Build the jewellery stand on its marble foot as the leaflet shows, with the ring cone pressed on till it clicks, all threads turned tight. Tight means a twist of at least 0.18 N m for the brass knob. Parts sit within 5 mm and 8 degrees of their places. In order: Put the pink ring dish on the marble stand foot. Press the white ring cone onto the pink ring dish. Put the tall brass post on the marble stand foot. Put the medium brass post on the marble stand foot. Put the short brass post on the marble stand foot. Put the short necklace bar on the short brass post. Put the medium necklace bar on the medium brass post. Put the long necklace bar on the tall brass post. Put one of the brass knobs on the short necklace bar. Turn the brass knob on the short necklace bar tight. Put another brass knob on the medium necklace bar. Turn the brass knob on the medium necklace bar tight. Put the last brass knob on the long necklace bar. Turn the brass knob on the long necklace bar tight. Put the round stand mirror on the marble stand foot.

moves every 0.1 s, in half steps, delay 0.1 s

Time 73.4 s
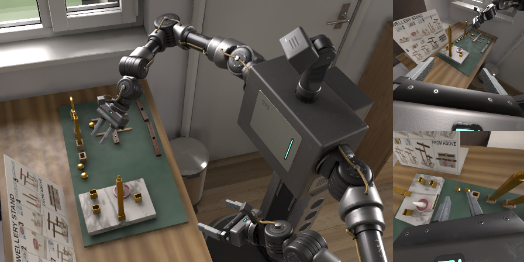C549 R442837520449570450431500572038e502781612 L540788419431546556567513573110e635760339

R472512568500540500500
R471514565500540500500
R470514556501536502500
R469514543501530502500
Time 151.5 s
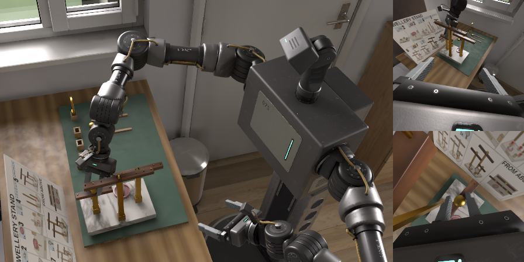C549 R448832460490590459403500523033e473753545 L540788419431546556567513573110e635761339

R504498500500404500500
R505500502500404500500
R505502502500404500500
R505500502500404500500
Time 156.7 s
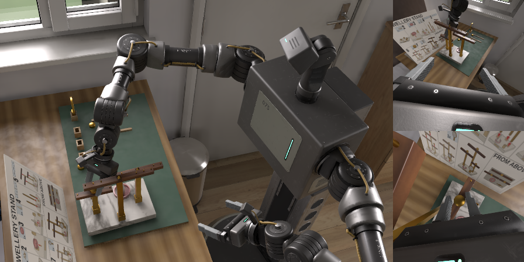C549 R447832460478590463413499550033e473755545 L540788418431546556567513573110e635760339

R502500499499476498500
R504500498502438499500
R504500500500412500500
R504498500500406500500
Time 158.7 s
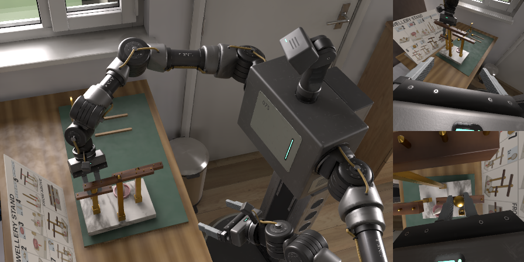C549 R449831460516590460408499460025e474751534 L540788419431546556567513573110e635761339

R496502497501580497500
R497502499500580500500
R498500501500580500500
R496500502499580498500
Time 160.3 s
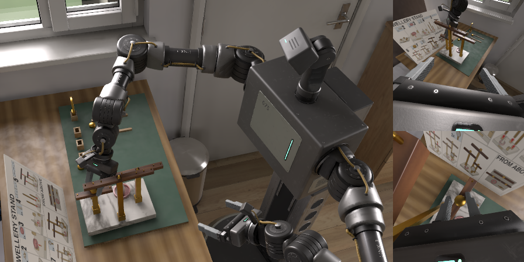C549 R448832460483590461408500539033e473757545 L540788419431546556567513573110e635761339

R504500500499404498500
R504500500497404499500e502476461
R504498500498404501500
R505500502500404500500
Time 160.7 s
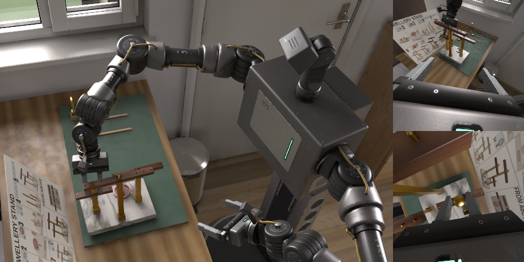C549 R448832460512590459404500472033e473754541 L540788419431546556567513573110e635760339

R507500501500404500500
R504498500500422500500
R503496501500454500482
R502498504500480500500
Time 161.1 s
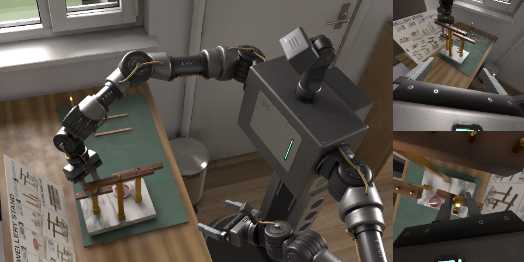C549 R449832460533590473437500422033e477749520 L540788418431546556567513573110e635760339

R500500504
R501500502500498500500
hold
R500502500503520501500
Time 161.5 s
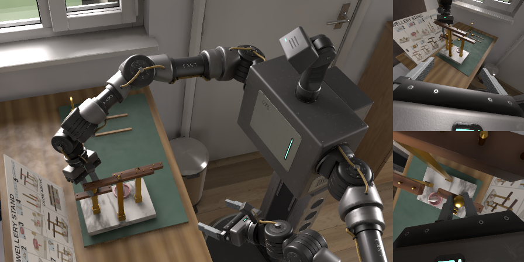C549 R449832460535590474442500419024e479749516 L540788419431546556567513573110e635760339

R499502498503552501500
R498502501500574500500
R496500502497582499500
R495500503498580496500
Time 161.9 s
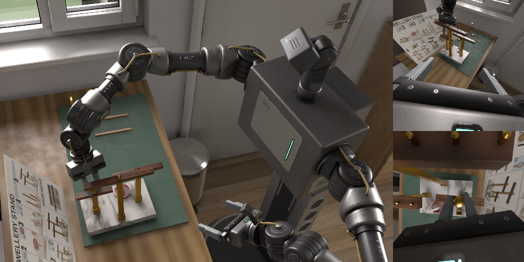C549 R449832460521591464415499447024e475750529 L540788419431546556567513573110e635760339

R496500500501580497500
R499500498501580497500
R499500498499582498500
R498500501499580498500
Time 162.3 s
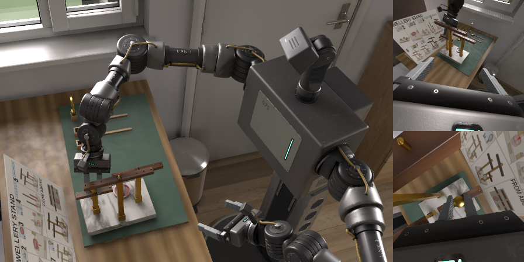C549 R448832460498591458400499503024e473756544 L540788418431546556567513573110e635760339

R498500501499580498510
R498500501499560498508
R502500499499528498500
hold
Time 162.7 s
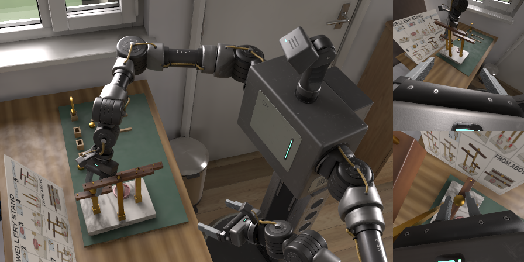C549 R447832460478590463413499549032e473758545 L540788419431546556567513573110e635760339

hold
R501500502501476497500
R502500499502438499500e499488512
R504500498500414500500
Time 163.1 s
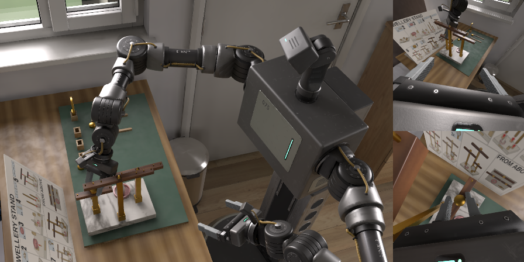C549 R448832460484591461408500539032e473758545 L540788419431546556567513573110e635760339

R504498500500406500500
R504498500499404498500
R506500499499404498500
R507500501500404500500
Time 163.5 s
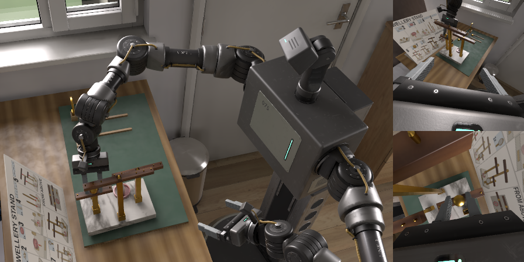C549 R448832460512590459404501472032e473755541 L540788419431546556567513573110e635761339

R505500502500404500500
R503498501498422501500
R502496499498454501482
R504498503500478500500
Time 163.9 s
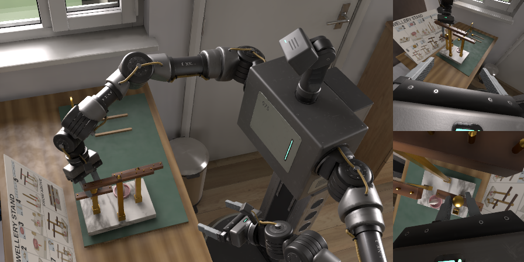C549 R449832460533590473437500422032e477750519 L540788418431546556567513573110e635761339

R502500504
hold
hold
R500502500502522499500
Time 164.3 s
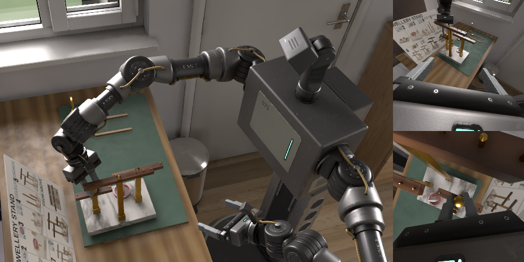C549 R449832460535590474441500419025e479750515 L540788419431546556567513573110e635761339

R500504500502552499500
R498502501500572500500
R496502502499580498500
R494502501499582498500
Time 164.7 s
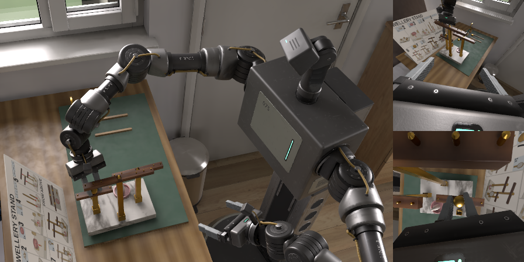C549 R449832460522591464415499447025e475752529 L540788419431546556567513573110e635761339

R496500500499582498500e493522573
R497500499502580499500
R497500499501580497500
R498500501499580498500
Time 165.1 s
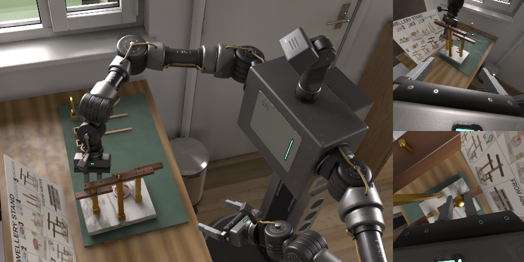C549 R448832460498591458400499503025e473757544 L540788419431546556567513573110e635761339

R499500503499580498510
R501500502499560498508
R502500499499528498500
hold
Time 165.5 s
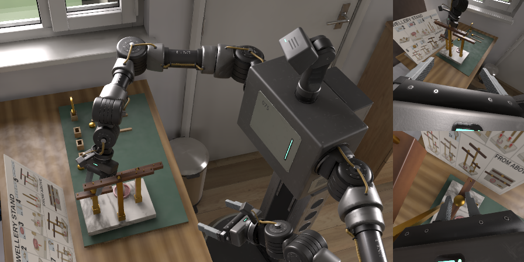C549 R447832460479590463413499549033e473759545 L540788419431546556567513573110e635761339

hold
R500500500500476500500
R502500499500438500500
R504500500500414500500
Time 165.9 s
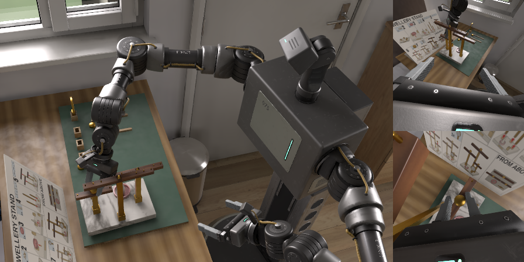C549 R447832460483590461408500539033e473759545 L540788419431546556567513573110e635761339

R504500500500406500500
R506500499500404500500
R506500499499402498500e505466427
R507500501502404499500
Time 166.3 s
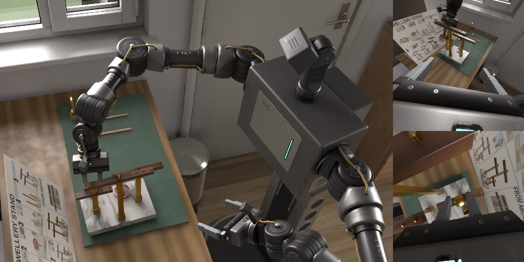C549 R448832460512590459404500472033e473757542 L540788419431546556567513573110e635761339

R505500502500404500500
R504498503500424500500
R501496502500454500482
R501498502500478500500
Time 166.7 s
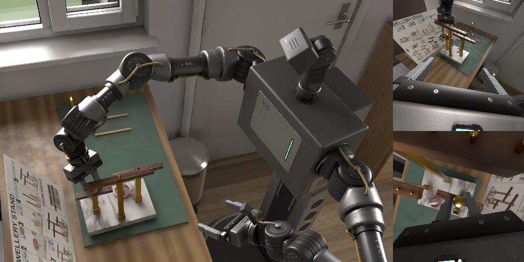C549 R449832460533590473437500423033e477751519 L540788418431546556567513573110e635761339

hold
hold
hold
R502502499502522499500
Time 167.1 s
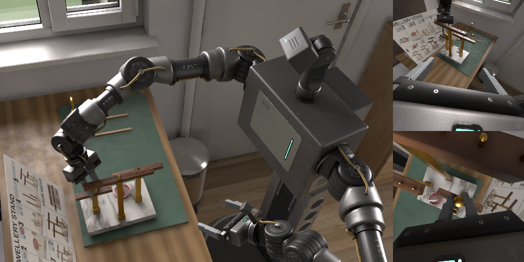C549 R449832460535590475442500419025e479750515 L540788419431546556567513573110e635761339

R499504498502552499500
R498502501500574500500
R496502502498580501500
R494502501499580498500
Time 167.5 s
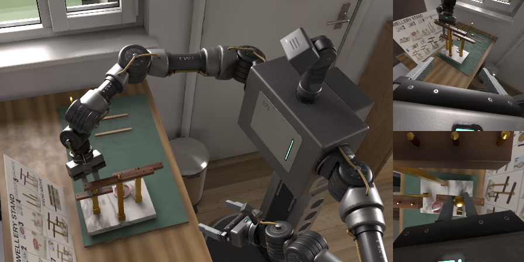C549 R449832460522591464415500447025e475752528 L540788419431546556567513573110e635761339

R495500498499582498500
R496500497499582498500
R499500498499582498500
R498500501499580498500
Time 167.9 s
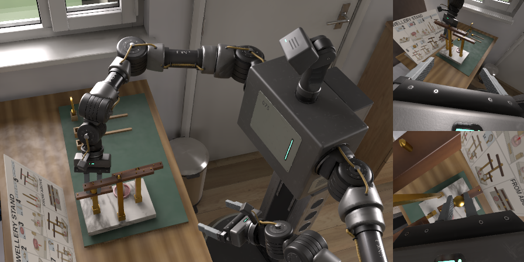C549 R448832460498591458400499503025e473758544 L540788419431546556567513573110e635761339

R498500501499580498500
R500500500499560498500
R502500499
R502500499501506497500
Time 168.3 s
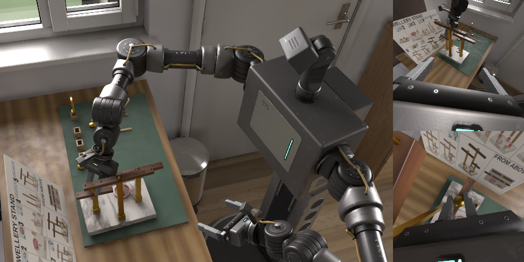C549 R447832460478590463413499549025e473761545 L540788419431546556567513573110e635761339

hold
hold
R503500501499500498510
R503500501499500498508
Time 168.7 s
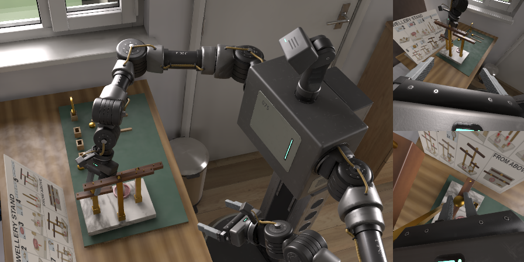C549 R447832460478590463413499550025e473761545 L540788419431546556567513573110e635761339

hold
hold
R500500500
R500500500500476500500
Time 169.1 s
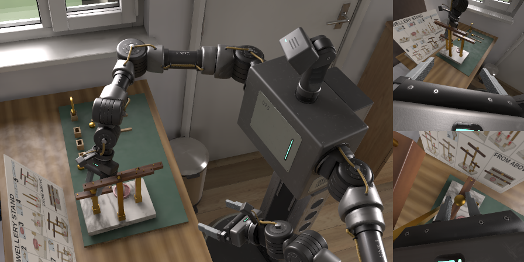C549 R447832460479590463413500550033e473761545 L540788419431546556567513573110e635761339

R502500499500438500500
R504500500500412500500
R504500500500404500500e499478480
R504500500500404500500
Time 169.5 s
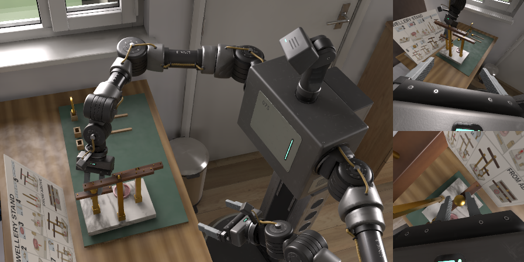C549 R448832460497591458400500506033e473760546 L540788419431546556567513573110e635761339

R504498500500404500500
R507500501499404498500
R507500501499404498500
R503498501500424500500
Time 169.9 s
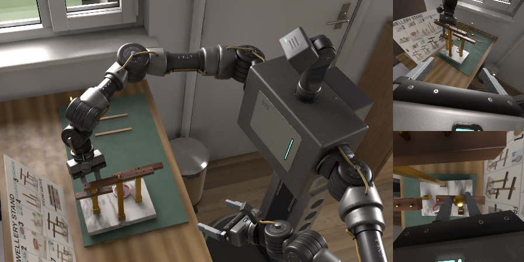C549 R449832460526590466419501441033e474754532 L540788419431546556567513573110e635760339

R502496499501454502482
R504498503500478500500
R502500504
hold
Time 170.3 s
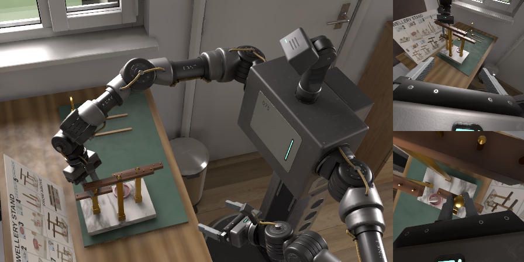C549 R449832460535590475441500419025e479751514 L540788418431546556567513573110e635760339

hold
R500502500503520501500
R499502498503552501500
R498502501500574500500
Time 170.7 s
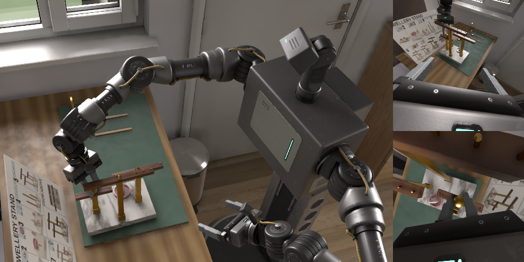C549 R449832460532591472433500426024e478752516 L540788418431546556567513573110e635760339

R495500503497580499500
R495500503498582496500
R496500500499580498500
R499500498502580499500
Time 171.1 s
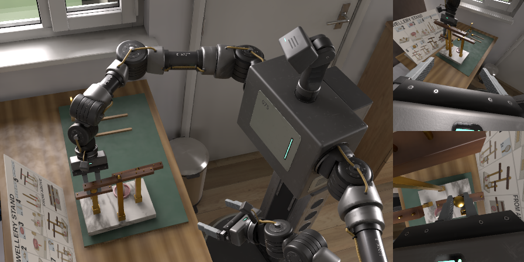C549 R448832460511590459404500474024e473757538 L540788419431546556567513573110e635761339

R499500498500582500500e499514532 Le499500498
R498500501499582498500
R496500502498580496510
R498498501498560496508
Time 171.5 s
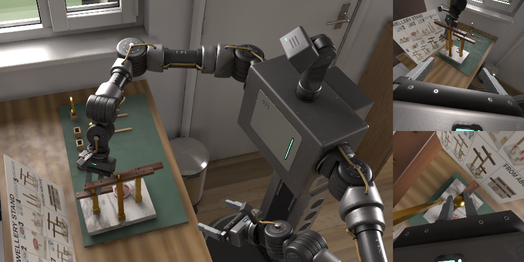C549 R447832460485590460405499532024e473761546 L540788419431546556567513573110e635760339

R502498499499528498500
hold
hold
R500502500500476500500
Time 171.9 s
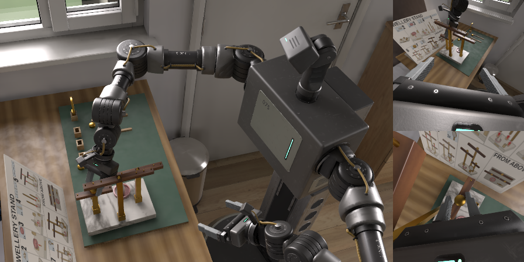C549 R447832460478590463413500550032e473762545 L540788419431546556567513573110e635761339

R502502499500438500500
R504500500502412499500
R506498499499404498500
R506498499499404498500
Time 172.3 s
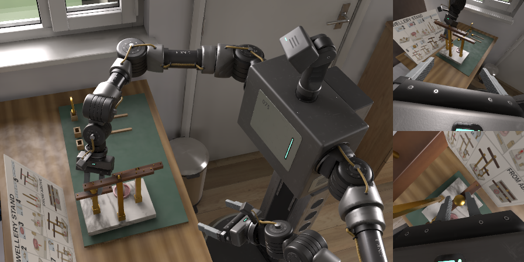C549 R448832460497591458400500506032e473761546 L540788419431546556567513573110e635761339

R505500502500404500500
R505502502500404500500
R505502502500404500500
R504498500500424500500e528472381
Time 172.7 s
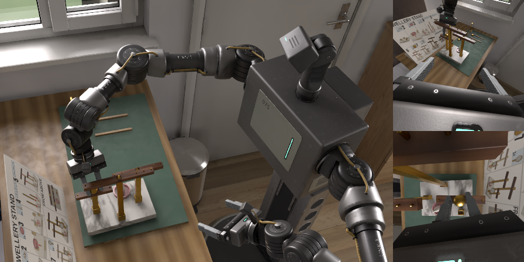C549 R449832460526590466419501441032e474755531 L540788419431546556567513573110e635761339

R502494499498454501482
R502498504500478500500
hold
R499500503
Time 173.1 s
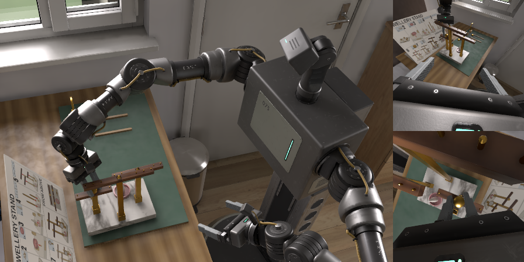C549 R449832460535590475442500419025e479752514 L540788418431546556567513573110e635761339

hold
R502502499502520499500
R501502497502552499500
R498502501500574500500
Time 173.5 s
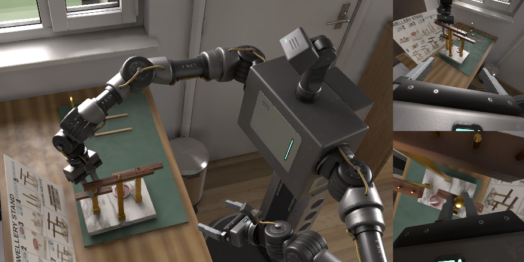C549 R449832460532591472433500425025e478752516 L540788418431546556567513573110e635761339

R495500503500580500500
R495500503499580498500
R497500499499580498500
R499500498499582498500
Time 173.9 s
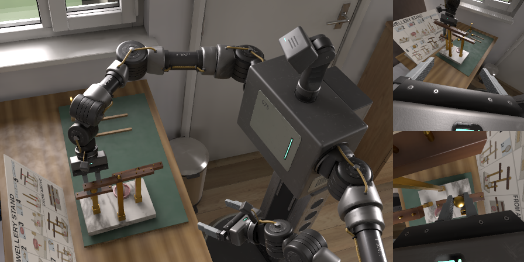C549 R448832460511591459404500473025e473758538 L540788419431546556567513573110e635761339

R497500499499582498500
R498500501499580498500e500508513 Le499500498
R498500501499580498510
R500500500499560498508
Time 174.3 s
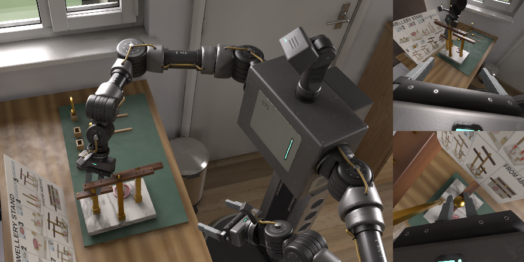C549 R447832460485590460405499532025e473762546 L540788419431546556567513573110e635761339

R502500499499528498500
hold
hold
R501500502502476499500
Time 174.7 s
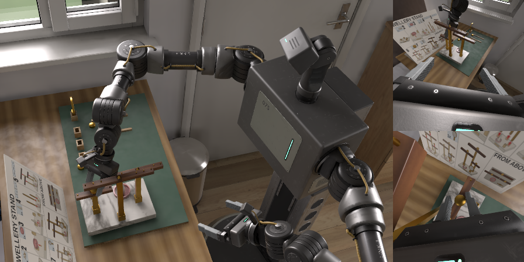C549 R447832460478590463414500550033e473762545 L540788419431546556567513573110e635761339

R503500501502438499500
R504500498500412500500
R504500498499404498500
R504498500499404498500
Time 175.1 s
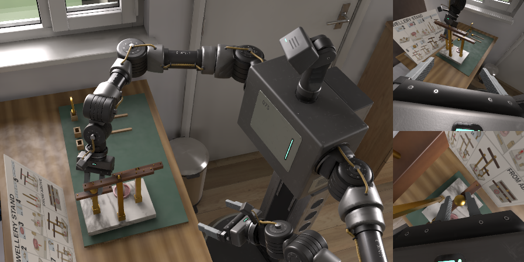C549 R448832460497591458400500507033e473761546 L540788419431546556567513573110e635761339

R505500502500404500500
R507502501500404500500
R507502501500404500500
R504496500500422500500
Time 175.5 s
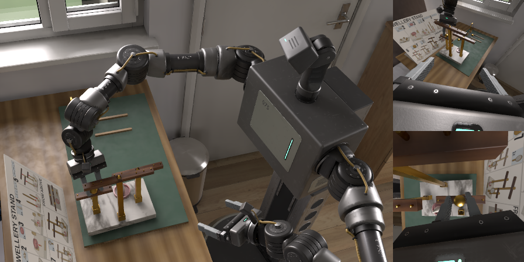C549 R449832460526590466419501441033e474756532 L540788419431546556567513573110e635761339

R502494499500454500482e523480423
R501498502500478500500
hold
hold
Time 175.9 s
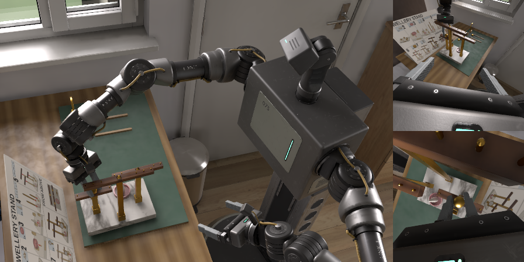C549 R449832460535590475441500419025e479752514 L540788418431546556567513573110e635761339

hold
R502502499502522499500
R501504497502552499500
R498502501500572500500
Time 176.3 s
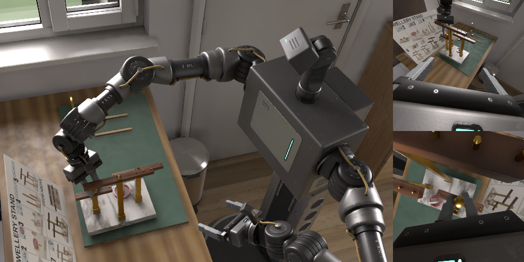C549 R450832460532591472433500426025e478752516 L540788418431546556567513573110e635761339

R496502505500580500500
R495500503499582498500
R496500500499582498500
R499500498501582497500
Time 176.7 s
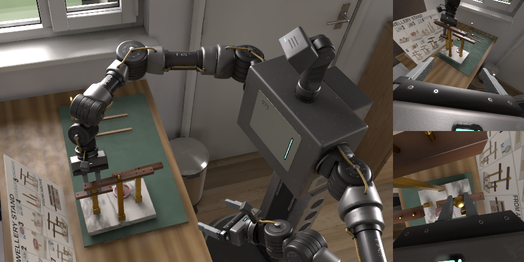C549 R448832460511590459404499474025e473758538 L540788419431546556567513573110e635761339

R499500498499582498500
R498500501499580498500
R498500501499578498500
R500500500499560498500
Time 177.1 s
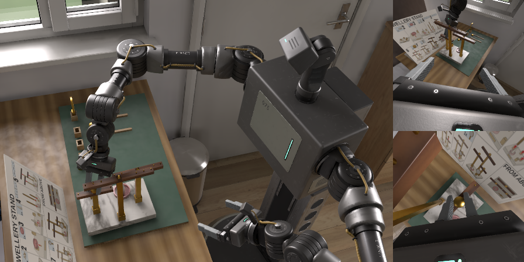C549 R447832460486590459405499532025e473762547 L540788419431546556567513573110e635761339

R502500499
R502500499501506497500
hold
R503500501499500498510
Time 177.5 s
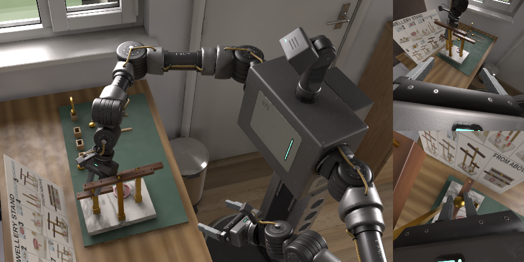C549 R447832460478590463413499550025e473763545 L540788419431546556567513573110e635761339

R503500501499500498508
hold
hold
hold
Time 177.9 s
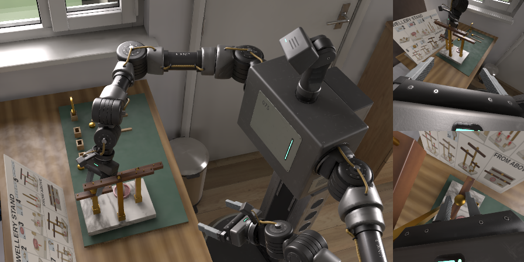C549 R448832460478590463413500550033e473763545 L540788419431546556567513573110e635761339

R500500500500476500500
R503500501500438500500
R503500501500414500500
R503500501499406498500
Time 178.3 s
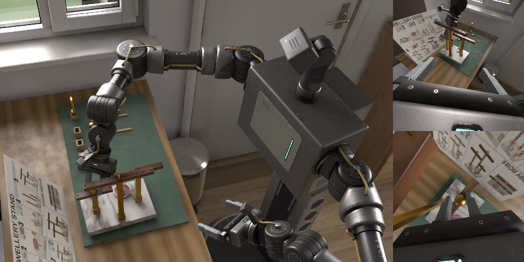C549 R448832460490591459403500524033e473763546 L540788419431546556567513573110e635761339

R504500500499404498500
R506500499500404500500
R507500501500404500500
R507500501500406500500e526462369
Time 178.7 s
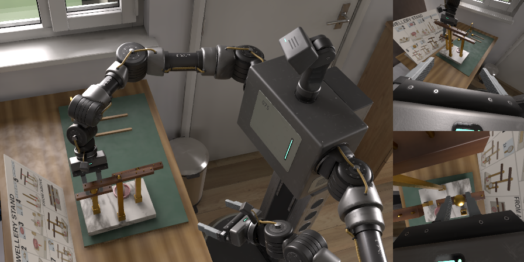C549 R449832460519590462410500456033e473759538 L540788419431546556567513573110e635761339

R503498501500424500500
R500496500500452500500
R501498502500476500482
Re503492494
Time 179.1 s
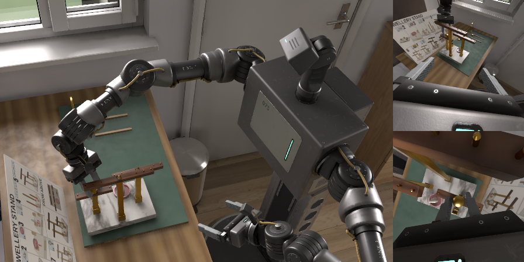C549 R449832460535590474440500420033e479753514 L540788418431546556567513573110e635761339

hold
hold
R500502500501518502500
R502502499503548501500e473500586
